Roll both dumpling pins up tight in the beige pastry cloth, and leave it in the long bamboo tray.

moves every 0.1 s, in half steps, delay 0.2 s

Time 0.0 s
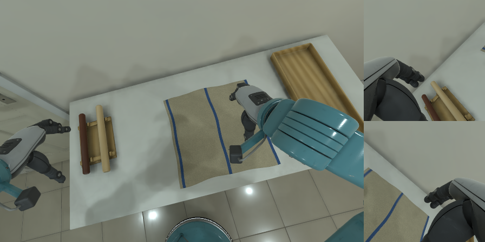C568 R526605291500600500482500598096t515488623i521606624m504606625e589593241 L421597269500600500518500402096t515512623i521394624m504394625e378587204

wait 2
R500502500 L500502500
Re502496498 Le498496498
hold
R500500500e503490495 L500500500e497490494
R500502502e505488495 Le495488495
Re507486495 Le495486493
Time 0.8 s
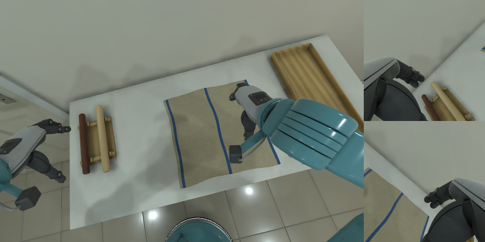C568 R526605291500600500482500598096t515488623i521606624m504606625e589592240 L421597268500600500518500402096t515512623i521394624m504394625e378586203

Re507488495 L500502500e495488493
Re507486493 Le495486493
Re507482493 Le494482491
R500502500e506480491 Le494480489
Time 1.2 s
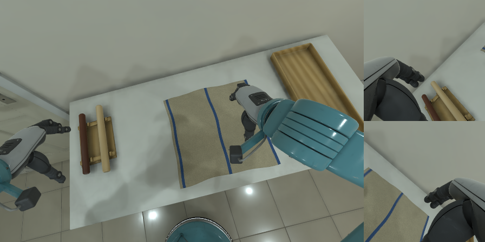C568 R526606291500600500482500598096t515488623i521606624m504606625e591589239 L421597269500600500518500402096t515512623i521394624m504394625e377583202

Re506478491 Le494480489
Re506478491 Le494478489
Re506476491 Le494476489
Re506474491 Le494476489
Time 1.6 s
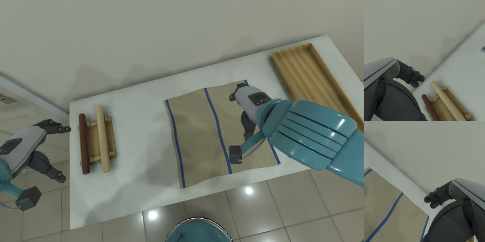C568 R526606291500600500482500598096t515488623i521606624m504606625e592584237 L421597269500600500518500402096t515512623i521394624m504394625e375578200

Re506472491 L500502500e494474489
Re506472491 Le494474489
Re506470489 Le496472489
Re504472491 Le496474491
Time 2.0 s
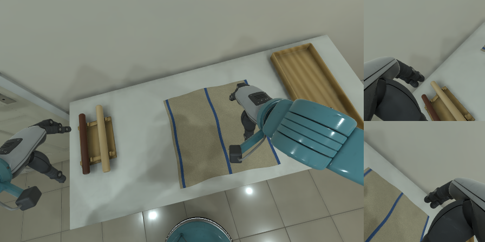C568 R526606291500600500482500598096t515488623i521606624m504606625e594578235 L421597269500600500518500402096t515512623i521394624m504394625e374573197

Re504472491 Le496474491
Re504472491 Le496472491
Re504472491 Le498472490
Re503474493 Le499476492
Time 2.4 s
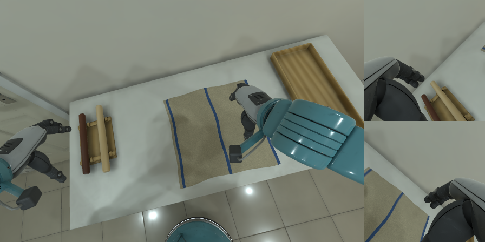C568 R526606291500600500482500598096t515488623i521606624m504606625e595572233 L421597269500600500518500402096t515512623i521394624m504394625e374567195

R500500500e503476495 Le499478494
Re503474493 Le499474492
Re501474494 Le499474494
Re501474496 L500500498e499476494
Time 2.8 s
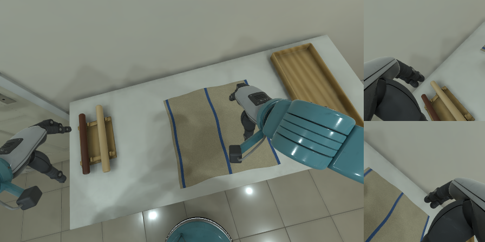C568 R526606291500600500482500598096t515488623i521606624m504606625e595566232 L421597269500600500518500402096t515512623i521394624m504394625e373561194

Re501474496 Le499474494
Re501472496 Le499472496
Re499470496 Le501470496
R500498500e499470496 Le501470496
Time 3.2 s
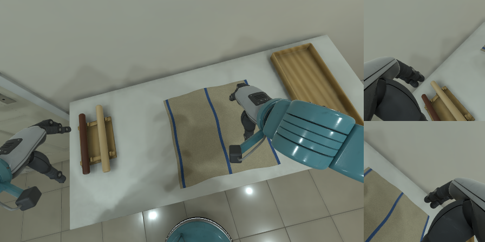C568 R526606291500600500482500598096t515488623i521606624m504606625e595561231 L421597269500600500518500402096t515512623i521394624m504394625e373556192

Re499470496 L500500500e502472498
Re499474496 Le502476498
Re500480498 Le502480498
Re500484498 Le500484498
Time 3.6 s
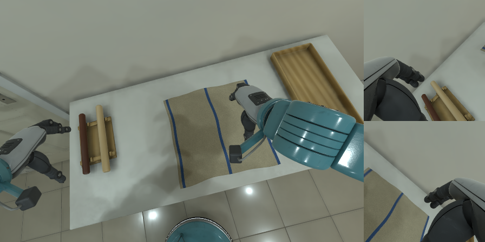C568 R526605291500600500482500598096t515488623i521606624m504606625e595554230 L421597269500600500518500402096t515512623i521394624m504394625e374549192

Re500484498 L500496500e500484498
Re500486498 Le502486500
Re500488498 Le502488500
R500498500e500490498 Le500490500
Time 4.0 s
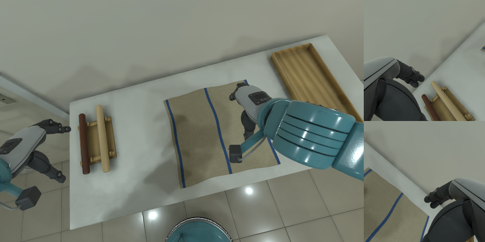C568 R526606291500600500482500598096t515488623i521606624m504606625e594551230 L421597269500600500518500402096t515512623i521394624m504394625e374546191

R500496500e498492500
Re498494500
hold
hold
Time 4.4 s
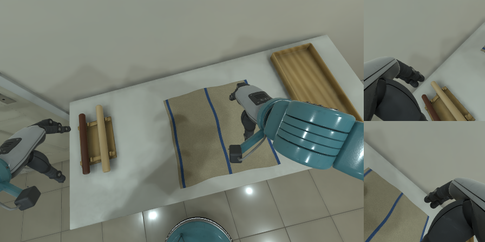C568 R526605291500600500482500598096t515488623i521606624m504606625e594549230 L421597269500600500518500402096t515512623i521394624m504394625e374545191

hold
hold
B501499500
B505493501
B511483502
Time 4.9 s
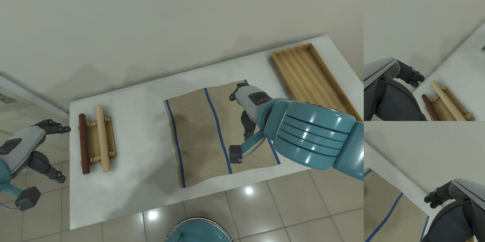C568 R526605291500600500482500598096t515488623i521606624m504606625e594549230 L421597269500600500518500402096t515512623i521394624m504394625e374545192

B517473503
B523464504
B528457505
B531452506
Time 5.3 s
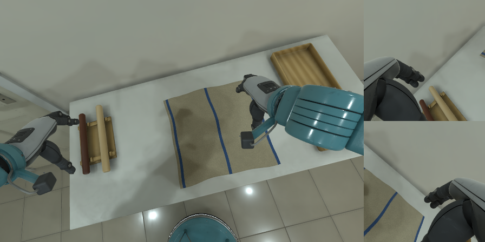C568 R536605302500600500481500598096t515488623i521606624m504606625e603549240 L431597279500600500519500402096t515512623i521394624m504394625e383545199

B533449506
B534448506
B534448506
B532451506
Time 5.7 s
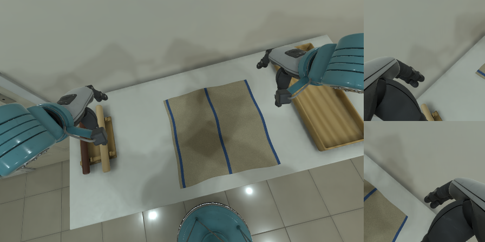C568 R554605322500600500479500598096t515488623i521606624m504606625e621549260 L449597297500600500521500402096t515512623i521394624m504394625e402545216

B529455506
B525461505
B520469504
B515477503
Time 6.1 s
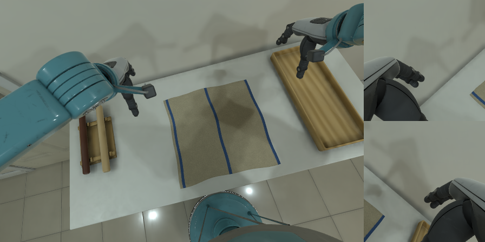C568 R568605339500600500477500597096t515488623i521606624m504606625e637549279 L463597312500600500523500403096t515512623i521394624m504394625e418545231

B509486501
hold
hold
hold
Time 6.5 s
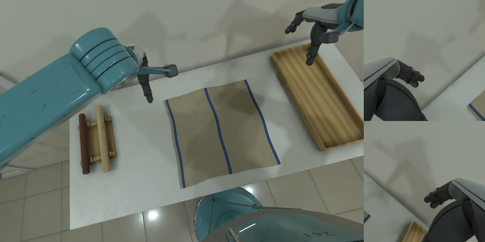C568 R571605344500600500477500597096t515488623i521606624m504606625e642549286 L467597316500600500523500403096t515512623i521394624m504394625e424545237

hold
hold
hold
hold
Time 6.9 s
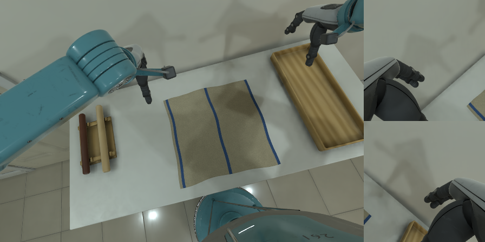C568 R571605343500600500477500597096t515488623i521606624m504606625e642549285 L467597316500600500523500403096t515512623i521394624m504394625e424545236

hold
R498502500
R493506497497502505500
R482512491492506514500
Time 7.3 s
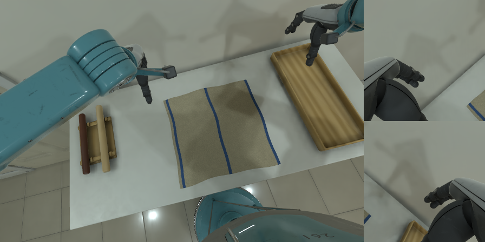C568 R571605343500600500477500597096t515488623i521606624m504606625e642549286 L467597316500600500523500403096t515512623i521394624m504394625e424545236

R471518487486510523500
R460524483481514530500
R449528479474520537500
R440530474467524545500
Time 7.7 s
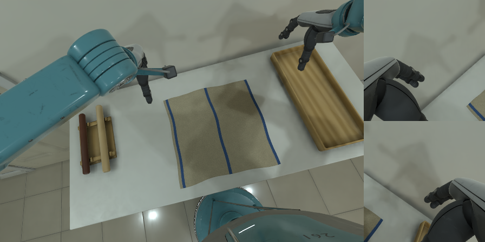C568 R564609340484598491484506598096t515488623i521606624m504606625e641552287 L467597316500600500523500403096t515512623i521394624m504394625e424545236

R433530469460530550500
R427526467453536555500
R425522469446544559500
R426518473436550562500e492562503
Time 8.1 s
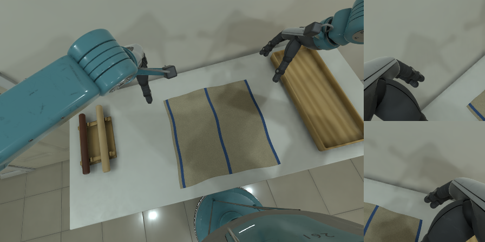C568 R548614333447580472499532595096t515488623i521606624m504606625e639560289 L467597316500600500523500403096t515512623i521394624m504394625e424545236

R429514478429556566500e494570499
R437510489419562568500e493570495
R447508499411566567500e494574489
R459506508401568569500e495578483
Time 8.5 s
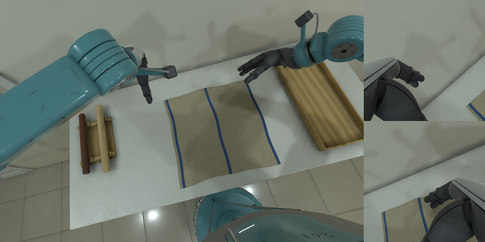C568 R530615329404519478504583555096t515488623i521606624m504606625e637574289 L467597316500600500523500403096t515512623i521394624m504394625e424545236

R464494513394568576500e496580476
R468466512390566589500e497580472
R479436508394560599500e498576466
R500420512402556599500
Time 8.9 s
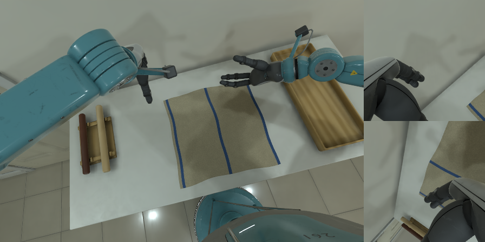C568 R522609333414463535457589487096t515488623i521606624m504606625e636591284 L467597316500600500523500403096t515512623i521394624m504394625e424545236

R526426518406552596500
R551452521405550595500
R569482524403550591500e501562451
R581512518404550585500e504552453
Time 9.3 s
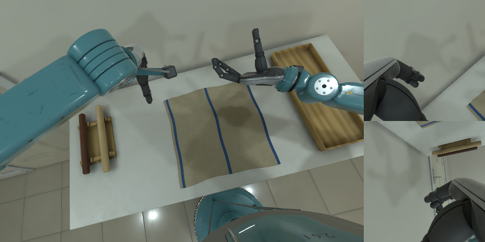C568 R530596339462463584409530472096t515488623i521606624m504606625e636605276 L467597316500600500523500403096t515512623i521394624m504394625e424545236

R586538505405548578500e502550447
R588560490407548572500e504548442
R582574473412548565500e502542443
R575582456415546558500
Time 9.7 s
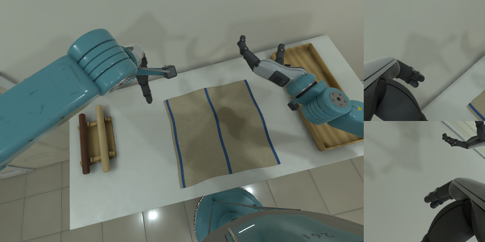C568 R550607341503523597408464512096t515488623i521606624m504606625e637615265 L467597316500600500523500403096t515512623i521394624m504394625e424545236

R567582441420544551500
R558576430426542542500
R551568422433540535500
R544560419438536530500
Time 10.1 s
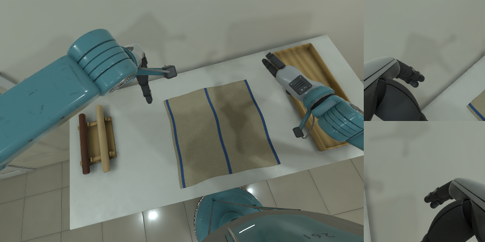C568 R567629326510582557442458570096t515488623i521606624m504606625e638622253 L467597316500600500523500403096t515512623i521394624m504394625e424545236

R538550420445532522500
R533538425452528517500
R528528432460524513500
R522522443467518508500
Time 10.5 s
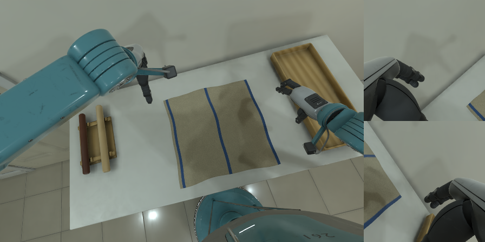C568 R575640307503598519466483593096t515488623i521606624m504606625e639625243 L467597316500600500523500403096t515512623i521394624m504394625e424545236

R518516454474514505500
R512510465482510503500
R508506478488506502500
R504500491494504501500
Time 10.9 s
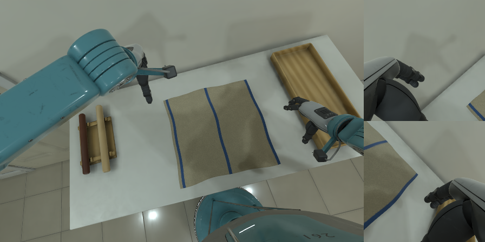C568 R578644297500600501476499597096t515488623i521606624m504606625e640626237 L467597316500600500523500403096t515512623i521394624m504394625e424545236

hold
R498500500
hold
Rm500499500 Lm500501500
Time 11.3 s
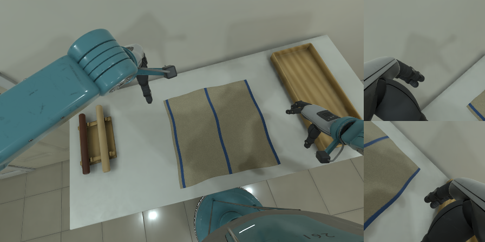C568 R578644296500600500477500597096t515488623i521606624m504606625e640627237 L467597316500600500523500403096t515512623i521394624m504394625e424545236

Rt500506501i500494501m500494500 L496504499500496500500t500494501i500506501m500506500
Rt500511501i500489501m500488500 L487510496502492500500t500489501i500511501m500512500
Rt500511501i500488501m500488500 L476522492504482497500t500488501i500512501m500512500
Rt500512500i500488500m500488500 L463532488504472497500t500488500i500512500m500512500
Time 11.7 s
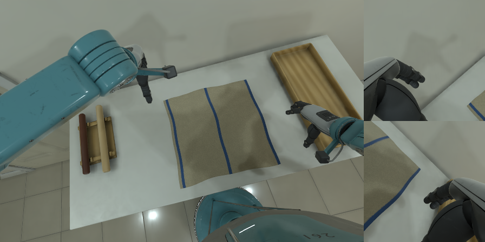C568 R578644296500600500477500597086t515496624i521596626m504597625e640627237 L465598315500600501527501404085t515504624i521404626m504403625e423545236

Rt500512500i500489500m500488500 L455538486504466497500t500488500i500511500m500512500
Rt500512500i500489500m500488500 L452542484506464497500t500488500i500510500m500512500
Rt500502500i500499500m500496500 L450544485506464497500t500498500i500500499m500501500
Rt500510500i500495500m500498500 L448542485506464497500t500490500i500506500m500502500
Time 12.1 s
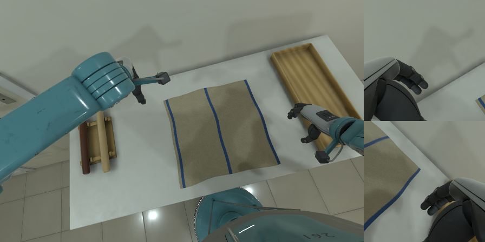C568 R578644296500600500477500597058t515510624i521583626m504583625e640627237 L455607313502600505551503414057t515489624i521417626m504417625e420549233

Rt500501500i500497500m500497500 L448542485506462497500t500499500i500503500m500503500
Rt500503500i500495500m500495500 L450544485506462497500t500497500i500505500m500505500e495514495
Rt500504500m500498500 L450544485506462497500t500495500i500504500m500502500
Rt501517498i500490499m500496499 L450542485506464499500t501483498i500511499m500504499
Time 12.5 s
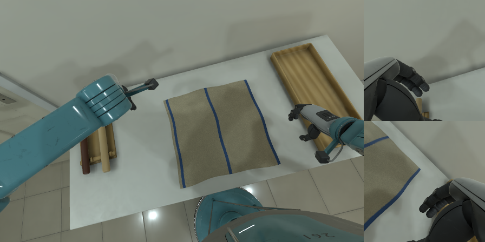C568 R578644296500600500477500597051t515514625i521579626m504579625e640627237 L444616309503599510573505432051t515486625i521421625m504420625e418554230

Rt500501500i500499500m500498500 L450542485504464499500t500497500i500503500m500502500
Rt500497500i500501500 L450542485506462497500t500505500i500497500m500501500
L450542485506462497500
L450544485506464497500
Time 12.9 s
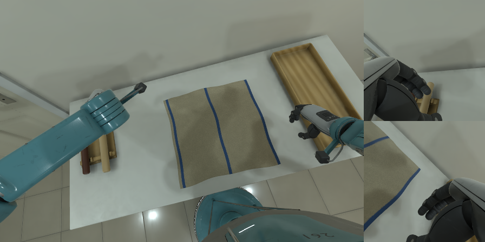C568 R578644296500600500477500597044t515518624i521577626m504577625e640627237 L433625306502599515589505455044t516482624i521424625m504422625e417559229

L450544485506462497500
L451542487506462497500
L451542487506464497500e503514506
L450542485506464497500
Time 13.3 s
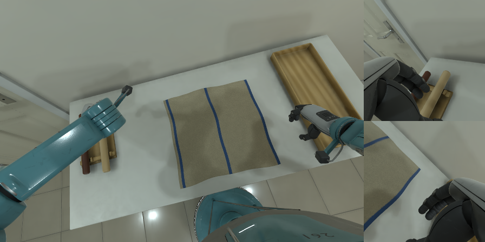C568 R578644296500600500477500597046t515517624i521577626m504577625e640627237 L424633304500598518598504478047t515484624i521422625m504422625e416564228

L452542484506462499500
L452542484504462499500
L453542486504464497500
L455540486506466497500
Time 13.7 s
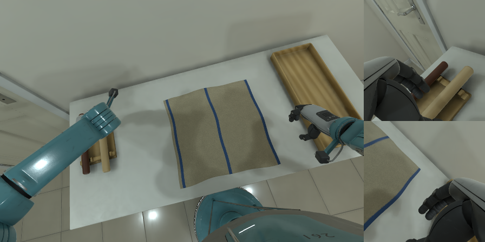C568 R578644296500600500477500597046t515517624i521577626m504577625e640627237 L413642301496598522600503506047t515484624i521422625m504422625e417568229

L463532488506472497500
L474522493504480499500
L485512497502490500500
L496504499500496500500
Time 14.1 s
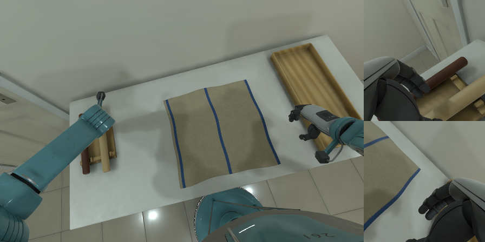C568 R578644296500600500477500597046t515517624i521577626m504577625e640627237 L405650298493597524596500527047t515484624i521422625m504422625e418572230

hold
hold
L500502500
L502514500
L502528498t500498500i500502500m500502500
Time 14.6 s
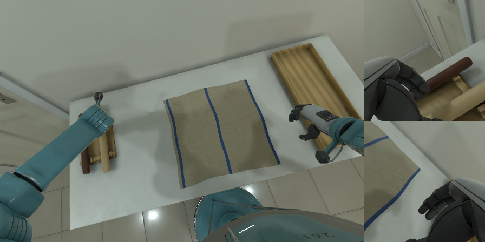C568 R578644296500600500477500597046t515517624i521577626m504577625e640627237 L404650298493597524596500529047t515484624i521422625m504422625e418572230

L504540497t500495500m500501500e508514511
L503546495t500499500m500501500e511516514
L504536497
L502522500
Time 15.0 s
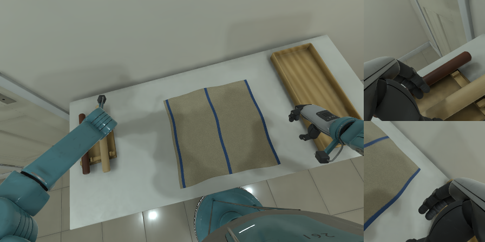C568 R578644296500600500477500597046t515517624i521577626m504577625e640627237 L405657298493597524596500529043t516482624i521423625m504423625e420575232

L500512500
hold
hold
Lt500498500i500502500m500503500
